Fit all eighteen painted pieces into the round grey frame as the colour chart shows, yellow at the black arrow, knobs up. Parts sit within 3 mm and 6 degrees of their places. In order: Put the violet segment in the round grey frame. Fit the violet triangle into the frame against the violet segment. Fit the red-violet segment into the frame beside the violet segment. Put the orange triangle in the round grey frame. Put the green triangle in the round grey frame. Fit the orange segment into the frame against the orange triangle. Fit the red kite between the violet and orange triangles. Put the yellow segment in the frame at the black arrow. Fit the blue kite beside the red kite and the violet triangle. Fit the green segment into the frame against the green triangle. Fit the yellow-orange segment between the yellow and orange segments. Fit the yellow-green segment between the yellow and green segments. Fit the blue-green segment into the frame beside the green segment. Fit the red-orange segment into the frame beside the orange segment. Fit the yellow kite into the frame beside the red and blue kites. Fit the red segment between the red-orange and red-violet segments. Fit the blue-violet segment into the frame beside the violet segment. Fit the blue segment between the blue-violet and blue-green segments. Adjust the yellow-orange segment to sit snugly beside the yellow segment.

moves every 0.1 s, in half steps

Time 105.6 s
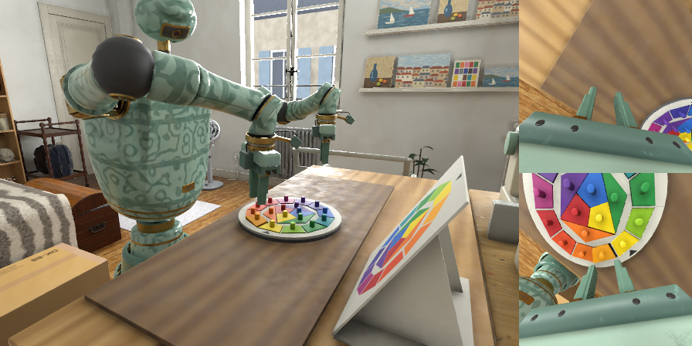C515 R499565429494599510548512413032e450492375 L555561513500600500494500400032e524523576

R500532510
R498524502
hold
hold
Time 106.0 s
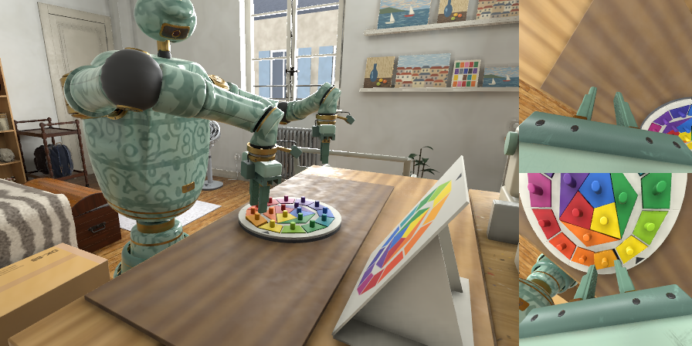C515 R499570430493599511549513414032e451496376 L555561513500600500494500400032e524523576

R500500500
hold
hold
hold
R496508501503498492500
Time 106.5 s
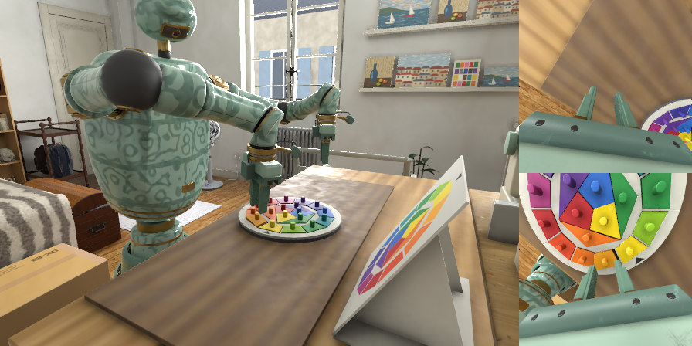C515 R499570430493599511549513414032e451496376 L555561513500600500494500400032e524523576

R491516503505500485500
R492522501505500485500
R496522501504500490500
R498516502
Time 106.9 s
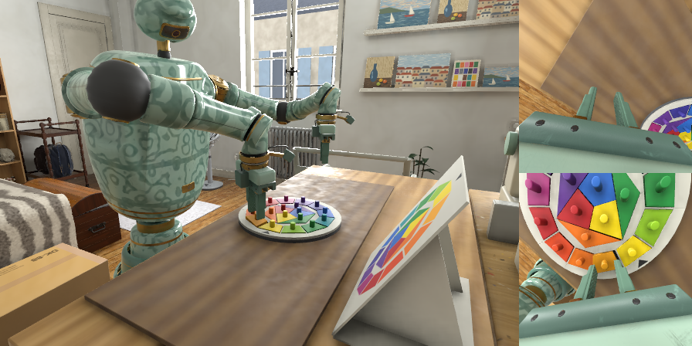C515 R498575430502599514551511415032e447500373 L555561513500600500494500400032e524523576

R497508504500500498500
hold
hold
hold
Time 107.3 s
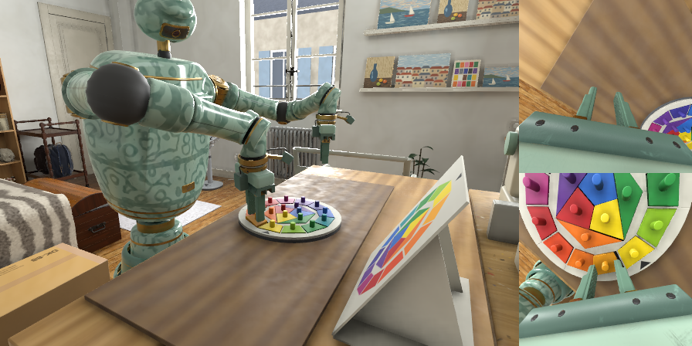C515 R497576431503599514551511415032e447501373 L555561513500600500494500400032e524523576

R502504500497500506500
R502506502496500511500
R502506502496500513500
R502504502496500510500
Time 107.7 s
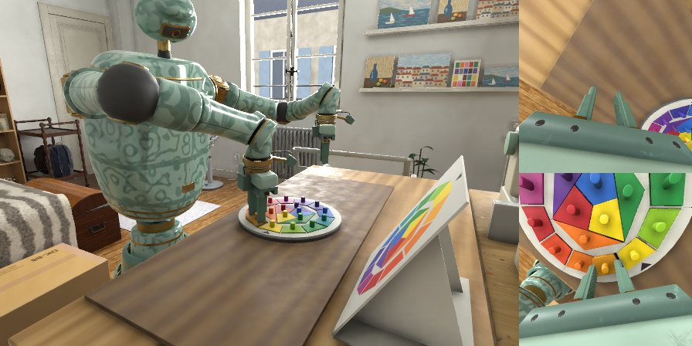C515 R498577431497599512550512414032e450501375 L555561513500600500494500400032e524523576

hold
R500500500500500502500
R500498500
R500498500500500500468
